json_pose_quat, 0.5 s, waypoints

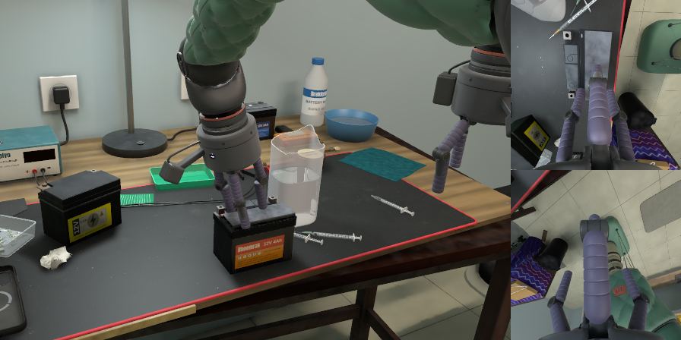R 483 -106 206, 0 0 -100, 0 -100 0, 102. L 704 95 104, 1 -27 -96, -87 -47 12, 43. Camera 99 431 468, 80 -46 -40, -48 -88 6
{"right": {"position": [0.483, -0.106, 0.206], "rotation": [0.000, 1.000, 0.000, -0.001], "gripper": 0.102}, "left": {"position": [0.704, 0.095, 0.104], "rotation": [0.116, 0.855, -0.500, 0.076], "gripper": 0.043}}

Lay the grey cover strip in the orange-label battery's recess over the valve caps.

{"left": {"position": [0.704, 0.095, 0.108], "rotation": [0.116, 0.855, -0.500, 0.075], "gripper": 0.057}}
